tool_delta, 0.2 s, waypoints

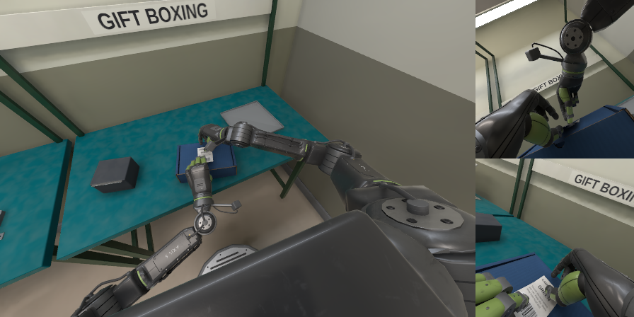R -142 495 434, -42 90 7, -59 -33 73, 8, tips 15 30 125, 15 62 125, 7 43 75, -10 41 66, -22 39 60. L -125 489 348, -14 41 90, 16 91 -39, 5, tips 15 -32 124, 15 -61 126, 7 -43 74, -10 -40 66, -21 -39 59. Base. Head -20 53. Camera 586, 0 80 59, 100 0 0

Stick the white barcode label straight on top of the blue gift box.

R498497505501500500506t496495501i500501500m500500500l500500500 L499502496500500500501t500499500i500500500m500500499r500500500l501500499 B500500500
